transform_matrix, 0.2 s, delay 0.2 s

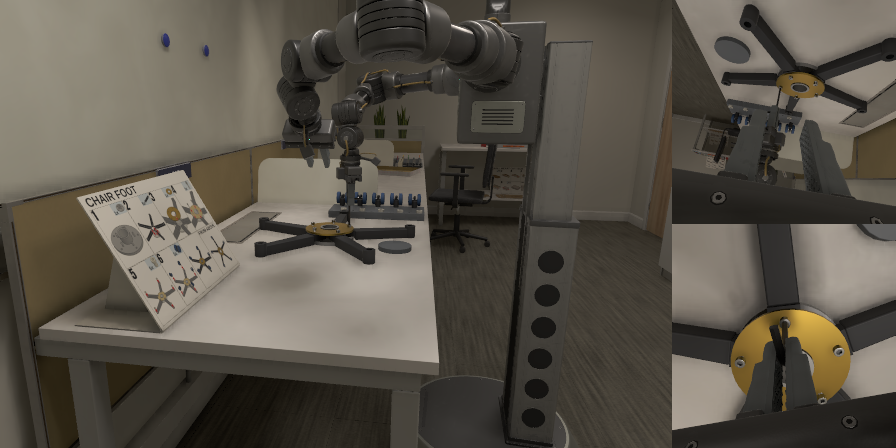R 461 -161 128, -1 -1 -100, -45 89 0, 5. L 450 267 305, 0 -71 -71, 100 0 0, 30. Base. Camera 142 1365 429, 23 -94 -24, -97 -23 0
right matrix: -0.892 -0.451 -0.006 0.461 -0.451 0.892 -0.006 -0.161 0.008 -0.003 -1.000 0.128; gripper: 0.005
left matrix: -0.001 1.000 -0.003 0.450 0.706 -0.001 -0.708 0.267 -0.708 -0.003 -0.706 0.305; gripper: 0.030
base: 0.000 0.000 0.000

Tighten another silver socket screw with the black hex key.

right matrix: -0.541 -0.841 -0.003 0.462 -0.841 0.541 -0.008 -0.162 0.008 -0.002 -1.000 0.137; gripper: 0.000
left matrix: -0.001 1.000 -0.002 0.450 0.707 -0.001 -0.708 0.267 -0.708 -0.002 -0.707 0.306
